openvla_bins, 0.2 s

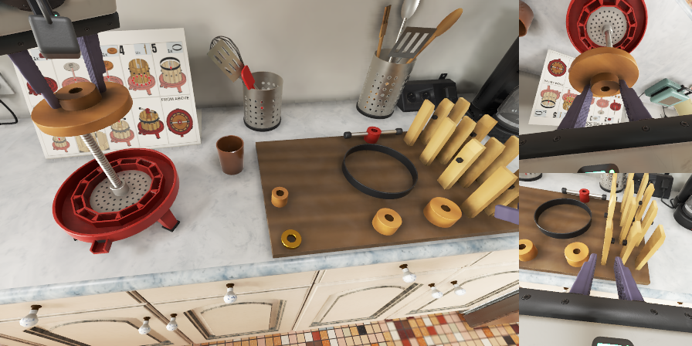R 460 70 432, -9 -15 98, 99 -8 8, 34. L -267 -122 348, -41 26 87, -70 52 -48, 52. Base. Head 1 46. Camera 457, 0 -69 -72

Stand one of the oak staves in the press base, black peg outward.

128 128 128 128 128 128 68 115 130 127 128 121 122 84 128 128 128 128 128
